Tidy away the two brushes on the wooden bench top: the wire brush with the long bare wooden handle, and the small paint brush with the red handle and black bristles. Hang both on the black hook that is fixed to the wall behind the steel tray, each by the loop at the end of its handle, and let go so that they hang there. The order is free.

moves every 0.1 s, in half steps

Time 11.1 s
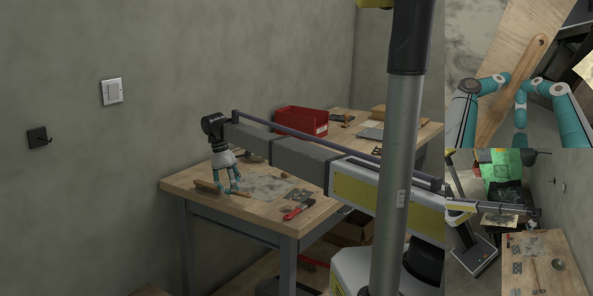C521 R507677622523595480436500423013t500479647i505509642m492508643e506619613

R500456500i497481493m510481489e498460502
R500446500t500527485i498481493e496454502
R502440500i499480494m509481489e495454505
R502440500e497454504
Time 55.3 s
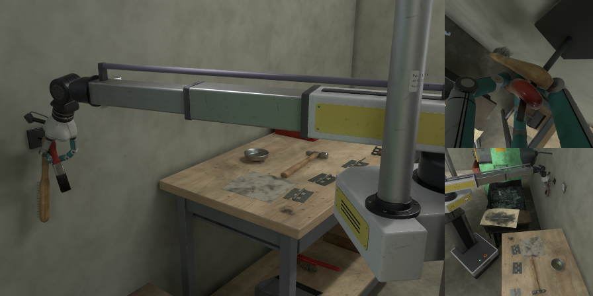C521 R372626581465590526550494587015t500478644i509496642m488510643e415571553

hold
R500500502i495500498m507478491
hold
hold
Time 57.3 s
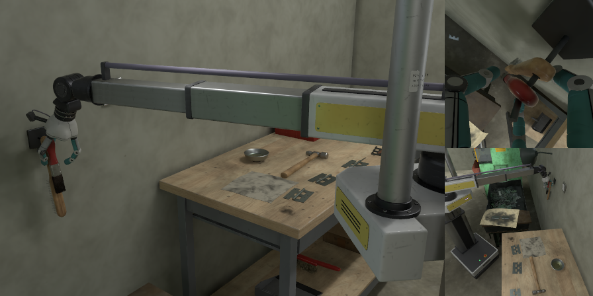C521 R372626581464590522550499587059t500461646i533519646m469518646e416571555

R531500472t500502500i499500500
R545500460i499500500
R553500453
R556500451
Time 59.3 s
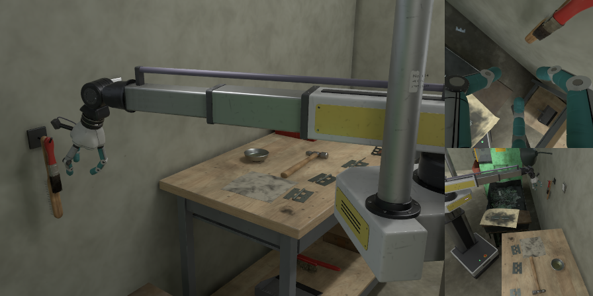C521 R397626559463590522550499587058t500463646i532519646m468519647e441571534

hold
hold
hold
hold
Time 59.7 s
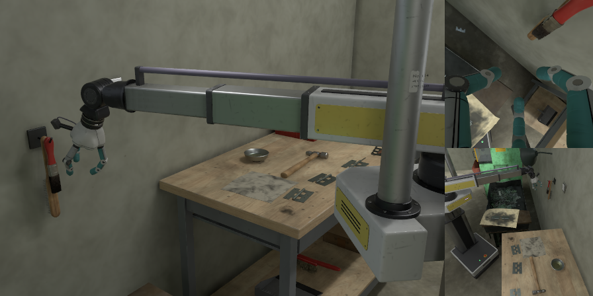C521 R397626559463590522550499587058t500463646i532519646m468519647e441571534

hold
hold
hold
hold
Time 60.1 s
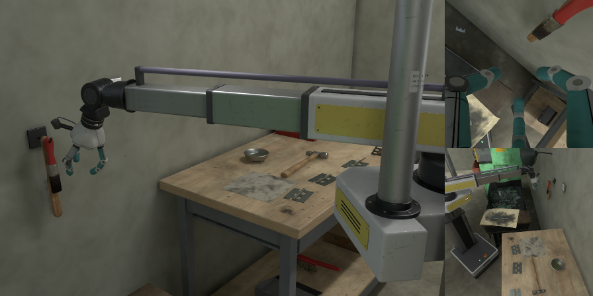C521 R397626559463590522550499587058t500463646i532519646m468519647e441571534

hold
hold
hold
hold
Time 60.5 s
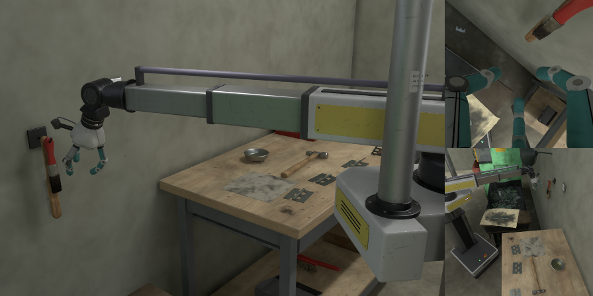C521 R397626559463590522550499587058t500463646i532519646m468519647e441571534

hold
hold
hold
hold
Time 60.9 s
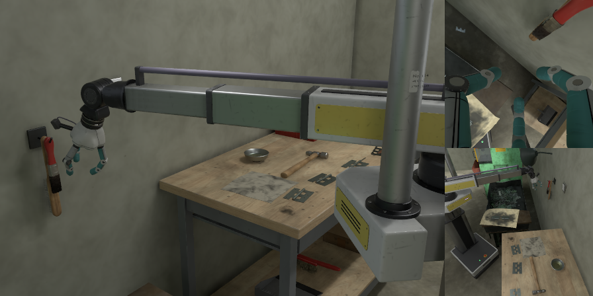C521 R397626559463590522550499587058t500463646i532519646m468519647e441571534

hold
hold
hold
hold
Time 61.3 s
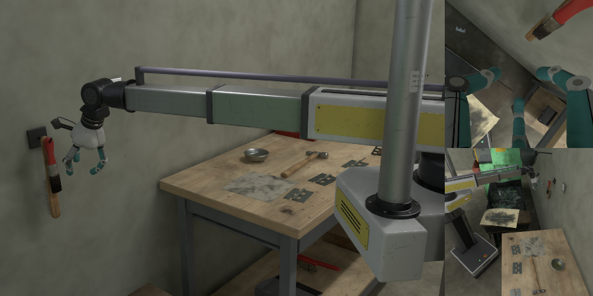C521 R397626559463590522550499587058t500463646i532519646m468519647e441571534

hold
hold
hold
hold
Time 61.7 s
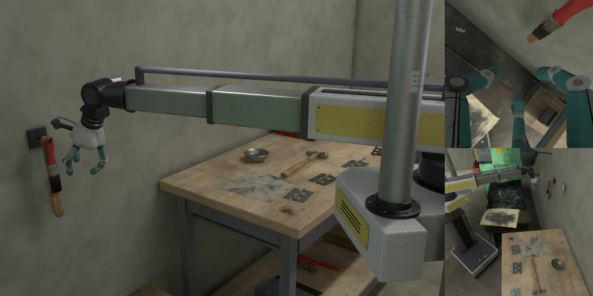C521 R397626559463590522550499587058t500463646i532519646m468519647e441571534

hold
hold
hold
hold
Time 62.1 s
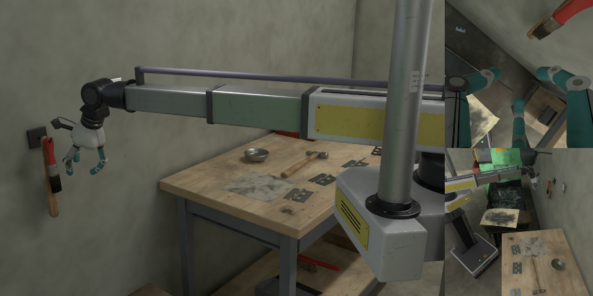C521 R397626559463590522550499587058t500463646i532519646m468519647e441571534

hold
hold
hold
hold
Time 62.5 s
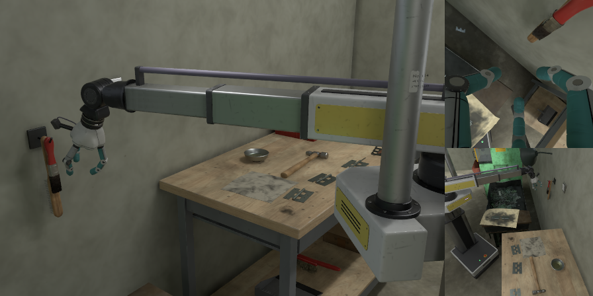C521 R397626559463590522550499587058t500463646i532519646m468519647e441571534

hold
hold
hold
hold
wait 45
done
